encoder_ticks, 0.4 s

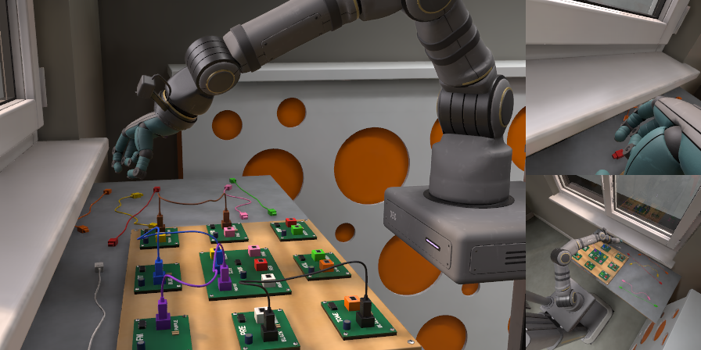R joints -40 39 -40 87 -15 30 98, 638 41 942, 40 19 -90, 45 -89 1, 21, tips 13 15 91, 14 62 91, 5 36 62. Torso joints 509. Base. Camera 582 909 1133, -17 -96 -22, -98 18 -1
1587,2495,1596,3038,1872,2384,3168,21,13,15,91,14,62,91,5,36,62,509,0,0,2048

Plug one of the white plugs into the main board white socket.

1765,2539,1763,3076,1866,2159,2976,19,13,15,91,14,60,91,5,37,63,509,0,0,2048
